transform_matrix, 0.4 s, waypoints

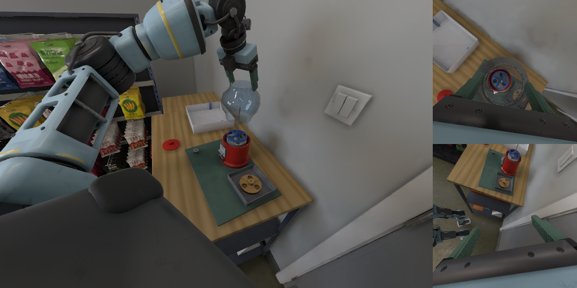R 310 -192 1215, 38 50 -78, 92 -11 38, 110. L 615 309 1211, 45 -5 -89, -12 -99 0, 88. Base. Head 39 40. Camera 157 54 1369, 60 48 -64, 63 -78 0
right matrix: -0.110 0.917 0.382 0.310 0.859 -0.106 0.502 -0.192 0.501 0.383 -0.776 1.215; gripper: 0.110
left matrix: 0.884 -0.118 0.453 0.615 -0.105 -0.993 -0.053 0.309 0.456 0.000 -0.890 1.211; gripper: 0.088
base: 0.000 0.000 0.000
head: 0.682 0.697

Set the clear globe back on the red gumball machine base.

right matrix: -0.109 0.918 0.382 0.310 0.858 -0.107 0.502 -0.193 0.501 0.383 -0.776 1.215
left matrix: 0.885 -0.118 0.451 0.615 -0.105 -0.993 -0.053 0.309 0.454 0.000 -0.891 1.140; gripper: 0.084
head: 0.680 0.697
